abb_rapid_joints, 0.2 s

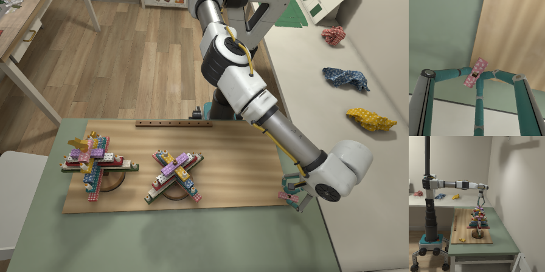R joints 93 -1 -107 42 -77 79 59, 662 96 62, 0 0 -100, -96 29 0, 13, tips 0 -17 198, 3 10 195, -4 10 196. Torso joints 334. Base. Camera 823 -270 740, -51 11 -85, 6 99 9
MoveAbsJ [93.3,-1.1,-107.1,42.2,-77.1,78.8,58.9], vmax, fine, tool0;
g_MoveTo 12.8;
Set_thumb [0.0,-17.2,198.0];
Set_index [3.0,9.9,195.3];
Set_middle [-4.4,9.8,195.8];
Set_torso [333.8];
Set_base [0.0,0.0,0.0];

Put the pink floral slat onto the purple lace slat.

MoveAbsJ [98.9,7.5,-105.8,53.6,-76.3,81.5,65.3], vmax, fine, tool0;
g_MoveTo 32.8;
Set_thumb [0.0,15.1,184.6];
Set_index [-23.1,-13.2,178.3];
Set_middle [22.7,-13.0,178.4];
